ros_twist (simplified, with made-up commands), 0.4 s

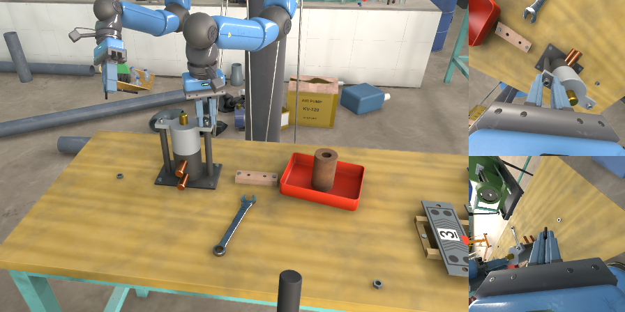R 609 -162 225, 58 34 -74, -18 -84 -52, 5. L 593 124 185, 0 0 -100, 64 -77 0, 20. Base. Camera 1307 555 662, -73 -36 -58, -43 90 -2

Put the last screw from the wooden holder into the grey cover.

right_twist: {linear: {x: 0.000, y: 0.000, z: 0.000}, angular: {x: 0.00, y: 0.00, z: 0.00}}
right_gripper: {position: 0.000}
left_twist: {linear: {x: -0.001, y: 0.001, z: 0.001}, angular: {x: 0.00, y: 0.00, z: 2.09}}
left_gripper: {position: 0.020}
cmd_vel: {linear: {x: 0.000, y: 0.000}, angular: {z: 0.000}}
